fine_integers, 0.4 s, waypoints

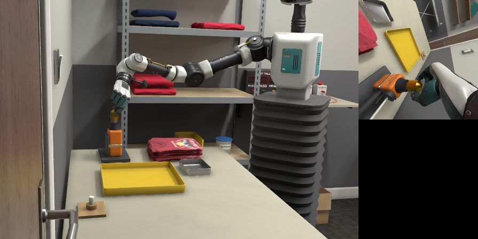R 555 -613 201, 36 -30 -88, 64 77 0, 18, tips 16 24 124, 15 68 125, 6 45 63, -10 43 56, -22 42 50. Base. Camera 1970 397 539, -88 -44 -20, -46 89 4
55540,-61347,20099,9054,25170,-2255,1791,1576,2366,12382,1482,6841,12464,644,4473,6299,-1011,4258,5569,-2195,4164,5037,0,0,0

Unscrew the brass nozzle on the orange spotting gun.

55592,-61348,20091,11242,24513,-2723,2368,1581,1852,12417,1488,7289,12490,645,4475,6291,-1022,4280,5541,-2144,4123,5072,0,-1,-1
